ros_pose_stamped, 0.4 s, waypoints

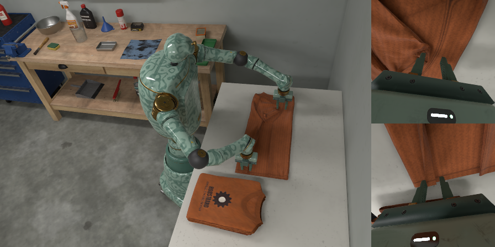R 464 -239 40, 0 1 -100, 100 0 0, 32. L 609 265 39, 0 0 -100, 100 -2 0, 38. Base. Camera 627 -1266 1486, -29 64 -71, 95 27 -14
right_pose: {position: {x: 0.4636, y: -0.2392, z: 0.0397}, orientation: {x: -0.706, y: -0.708, z: -0.002, w: 0.004}}
right_gripper: {position: 0.0322}
left_pose: {position: {x: 0.6091, y: 0.2649, z: 0.0395}, orientation: {x: -0.713, y: -0.701, z: 0.000, w: 0.003}}
left_gripper: {position: 0.0383}
base: {forward: 0.0000, left: 0.0000, turn_left: 0.000}

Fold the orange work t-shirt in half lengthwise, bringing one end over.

right_pose: {position: {x: 0.4837, y: -0.2295, z: 0.1822}, orientation: {x: -0.706, y: -0.708, z: -0.002, w: 0.004}}
right_gripper: {position: 0.0504}
left_pose: {position: {x: 0.5874, y: 0.2722, z: 0.1813}, orientation: {x: -0.713, y: -0.701, z: -0.002, w: 0.001}}
left_gripper: {position: 0.0501}
base: {forward: 0.0002, left: -0.0001, turn_left: 0.000}
